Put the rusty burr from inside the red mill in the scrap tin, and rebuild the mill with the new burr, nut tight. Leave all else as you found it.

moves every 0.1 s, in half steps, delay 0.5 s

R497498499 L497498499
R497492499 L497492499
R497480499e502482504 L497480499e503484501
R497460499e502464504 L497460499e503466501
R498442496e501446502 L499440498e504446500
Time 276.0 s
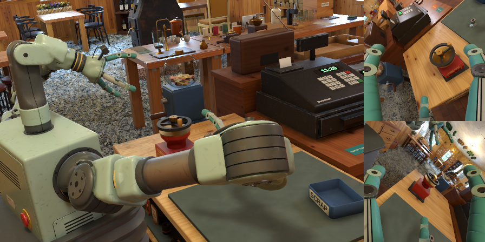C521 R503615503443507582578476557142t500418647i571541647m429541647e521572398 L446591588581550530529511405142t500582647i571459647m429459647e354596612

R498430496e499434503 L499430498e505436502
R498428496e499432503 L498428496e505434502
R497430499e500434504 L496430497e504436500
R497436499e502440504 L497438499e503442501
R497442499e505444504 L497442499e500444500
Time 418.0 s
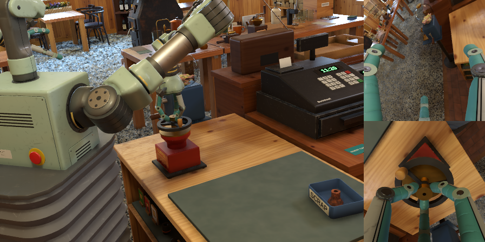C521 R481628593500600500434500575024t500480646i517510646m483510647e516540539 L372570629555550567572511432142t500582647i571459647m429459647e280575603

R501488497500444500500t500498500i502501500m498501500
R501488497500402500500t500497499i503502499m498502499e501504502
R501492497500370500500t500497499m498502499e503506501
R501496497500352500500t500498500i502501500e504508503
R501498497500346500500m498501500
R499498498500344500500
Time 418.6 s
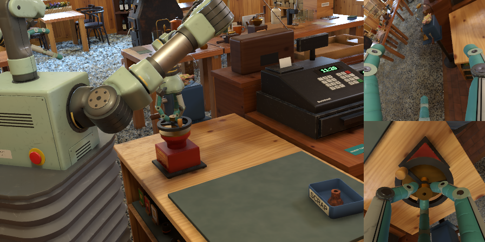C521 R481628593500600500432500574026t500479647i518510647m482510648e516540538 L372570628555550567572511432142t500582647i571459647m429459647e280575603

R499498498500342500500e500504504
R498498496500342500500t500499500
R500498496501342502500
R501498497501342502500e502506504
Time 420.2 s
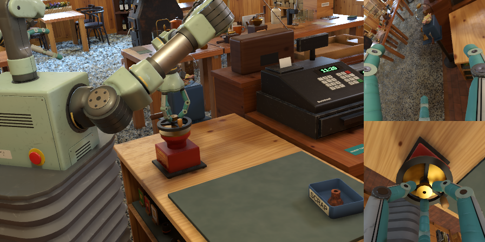C521 R481626593500600500561500421034t500475646i521512647m478513647e516540538 L372570628555550567572511432142t500582647i571459647m429459647e280575603

R499498498500342500500e502504504
R501498497500342500500
R501498497501342502500
R501500497501346502500
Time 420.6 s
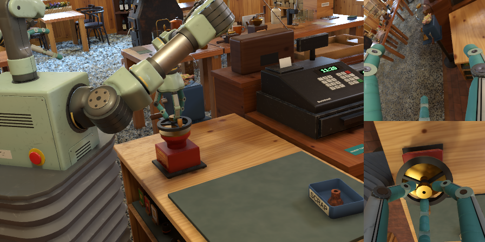C521 R481627593500600500600500491034t500475646i521512647m478513647e517541538 L372570628555550567572511432142t500582647i571459647m429459647e280575603

R501504497501364502500e502508504
R501506497500388500500
R501506497500426500500
R501502497500458500500
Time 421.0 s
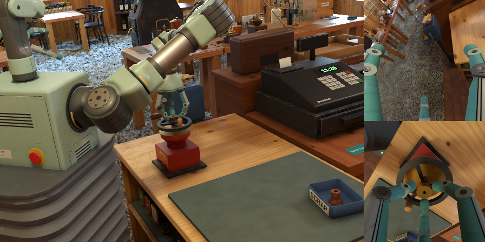C521 R480627593500600500574500567034t500475646i521512647m478513647e517541538 L372570628555550567572511432142t500582647i571459647m429459647e280575603

hold
hold
hold
hold
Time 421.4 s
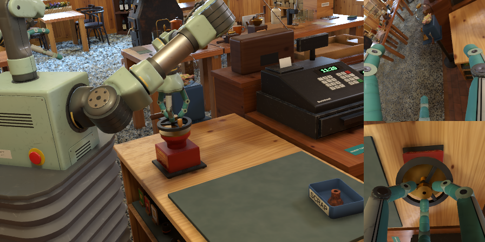C521 R481627593500600500509500600034t500475646i521512647m478513647e517541538 L372570628555550567572511432142t500582647i571459647m429459647e280575603

R499498498500504500500t500504500i496498500m504498500
R499498498500508500500t500505500i496497500m504497500
R499498498500512500500i496497500m504497500
R499498498500518500500t500505500i495497500m505497500
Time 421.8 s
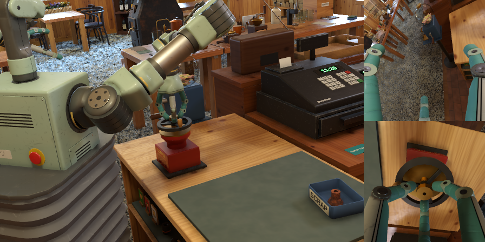C521 R481628593500600500490500600034t500475646i521512647m478513647e517542538 L372570629555550567572511432142t500582647i571459647m429459647e280575603

R501498497500534500500t500502499i497498498m504498498
R500498496500558500500t500507497i491495495m510494495e503504501
R500498496502592499500t500512494i485492491m515491491
R498498496500624500500t500513494i483491491m516489491
R498496496500646500500e500504504
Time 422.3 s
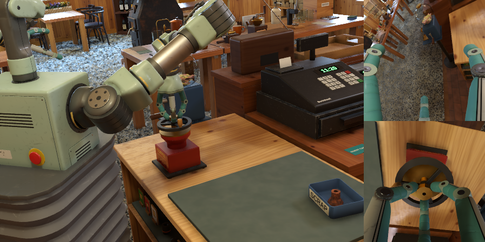C521 R481628593500600500493500600027t500479647i518510647m481511647e517542538 L372570628555550567572511432142t500582647i571459647m429459647e280575603

R498496496500656500500m514489492
R499496498500662500500
R498496496500662500500e500504504
R498496496500664500500
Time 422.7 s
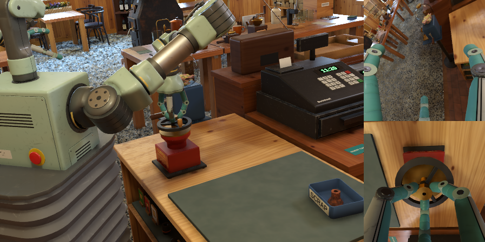C521 R481628593500600500518500598024t500480646i517509646m483511646e517542538 L372570629555550567572511432142t500582647i571459647m429459647e280575603

R498496496500664500500
R499496498500664500500e499504503
R499496498499664498500
R499496498499662498500e500506504
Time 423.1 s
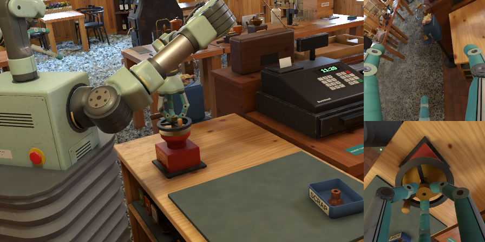C521 R481628593500600500582500557023t500480646i517510646m483511646e517542538 L372570628555550567572511432142t500582647i571459647m429459647e280575603

R499496498500662500500
R499496498500662500500
R499496498500664500500e501500502
R499496498500664500500
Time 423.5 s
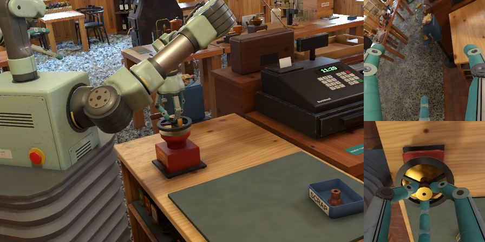C521 R481628592500600500597500475023t500480646i517510646m483511646e517542538 L372570628555550567572511432142t500582647i571459647m429459647e280575603

R499496498499664498500e500502504
R499496498499664498500
R499496498499664498500
R499496498500664500500e499502503
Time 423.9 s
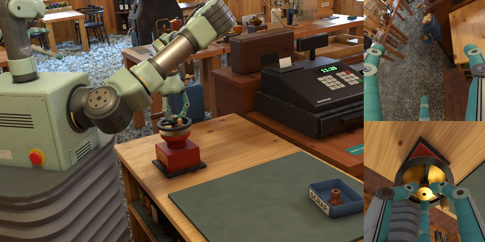C521 R481628592500600500545500411023t500480646i517510646m483511646e517542538 L372570628555550567572511432142t500582647i571459647m429459647e280575603

R499496498502664499500
R501496497502662499500m514488492e501504502
R501496497500662500500
R501496497500662500500e502504504
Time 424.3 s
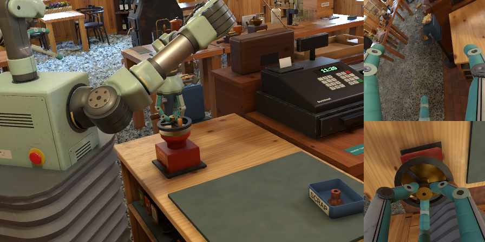C521 R481628592500600500462500408023t500480646i517510646m483511646e517542538 L372570628555550567572511432142t500582647i571459647m429459647e280575603

R501496497500660500500
R501496497500642500500
R501496497500618500500
R501496497500578500500
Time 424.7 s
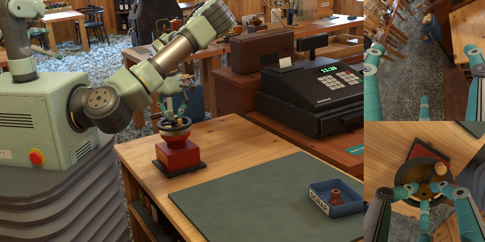C521 R480628592500600500405500469023t500480646i517510646m483510646e517542538 L372570628555550567572511432142t500582647i571459647m429459647e280575603

R501496497500544500500
hold
hold
hold
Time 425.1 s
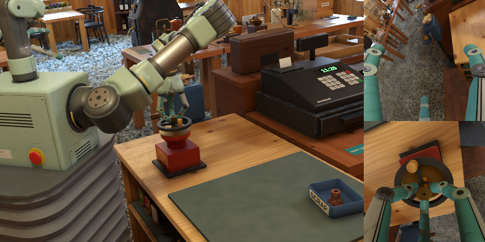C521 R480628593500600500413500549023t500480646i517510646m483510646e517542538 L372570629555550567572511432142t500582647i571459647m429459647e280575603

hold
R501492497500494500500t500509496i489494494m511491494e503506501
R501490497500482500500t500503499i496498498m504497498
R501488497500444500500t500499500i501500500m499500500
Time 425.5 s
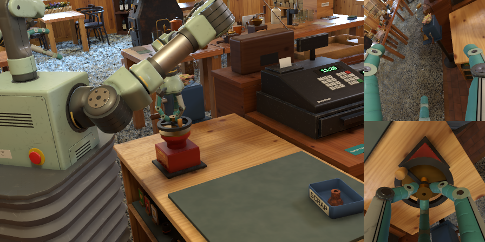C521 R480628593500600500434500575023t500480646i516510646m483510646e517541539 L372570629555550567572511432142t500582647i571459647m429459647e280575603

R501486497500402500500t500498500i502501500m498501500
R500488496500368500500t500497500i503501500m497502500e500500500
R500494496500352500500
R501498497500346500500
